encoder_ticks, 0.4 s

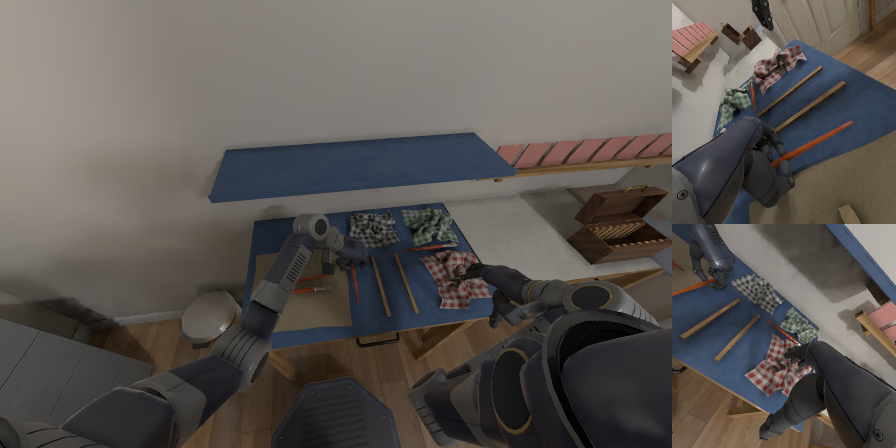R joints 30 6 38 129 34 -115 -49, 278 -385 920, 0 0 -100, 100 0 0, 96, tips 15 -12 123, 21 106 124, 4 106 125, -13 107 122, -28 104 102. L joints -21 35 -13 67 38 -81 -55, 455 -118 820, -1 0 -100, -1 100 0, 0, tips 18 -35 106, 19 -56 108, 7 -45 65, -11 -42 57, -22 -41 52. Torso joints 584. Base. Head -9 49. Camera 110 -13 1442, 65 -10 -75, -15 -99 0
2394,2121,2477,3521,2431,737,1496,96,15,-12,123,21,106,124,4,106,125,-13,107,122,-28,104,102,1806,2448,1901,2814,2479,1131,1420,0,18,-35,106,19,-56,108,7,-45,65,-11,-42,57,-22,-41,52,584,0,0,2048,1951,2602

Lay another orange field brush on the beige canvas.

2394,2121,2477,3521,2431,737,1496,96,15,-12,123,21,106,124,4,106,125,-13,107,122,-28,104,102,1813,2403,1905,2895,2437,1136,1498,0,18,-38,105,19,-53,106,7,-44,65,-11,-42,57,-21,-41,52,584,0,0,2048,1950,2602
